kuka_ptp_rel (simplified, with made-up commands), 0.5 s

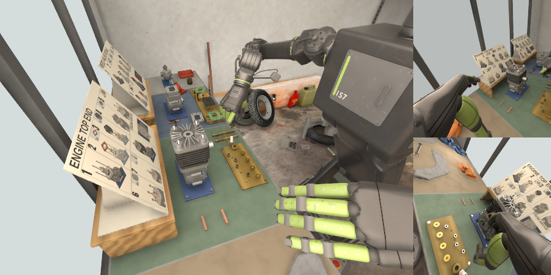R joints 36 71 -38 140 64 -68 28, 354 -201 193, -1 0 -100, 82 57 -1, 15, tips 17 26 107, 17 69 107, 6 44 74, -10 40 66, -21 39 60. L joints 81 87 -64 123 112 -47 15, 411 230 359, 4 -51 -86, -88 38 -27, 96, tips 8 29 114, 22 -117 119, 4 -118 124, -14 -119 117, -38 -123 85. Torso joints 459. Base. Camera 610 320 623, -20 -73 -65, -95 30 -4

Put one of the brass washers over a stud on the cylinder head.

R: PTP_REL {A1 -18.17, A2 6.18, A3 -8.98, A4 -4.96, A5 -7.87, A6 25.22, A7 -18.65}
R: GRIP(15.3)
